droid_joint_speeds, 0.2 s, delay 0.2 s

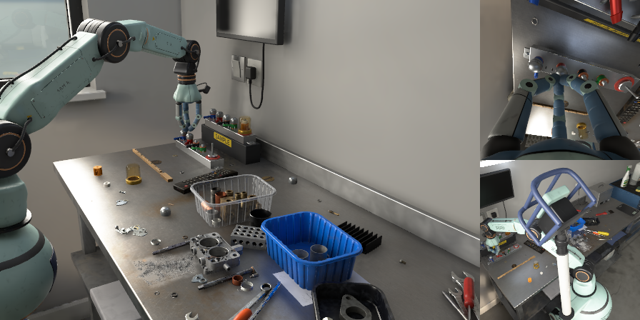R joints -28 45 52 -5 74 133, 564 303 85, 1 1 -100, -23 -97 -1, 0, tips 0 -8 147, 4 4 147, -9 3 148. Torso joints 237. Base. Camera -54 -1033 488, 49 80 -34, 85 -52 1

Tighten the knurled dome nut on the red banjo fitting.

[0.00, 0.00, 0.01, 0.00, 0.00, 0.00, 0.79, 0.000, 0.025, -0.027, -0.023, -0.018, -0.044, 0.028, -0.015, -0.048, 0.000, 0.000, 0.000, 0.00]
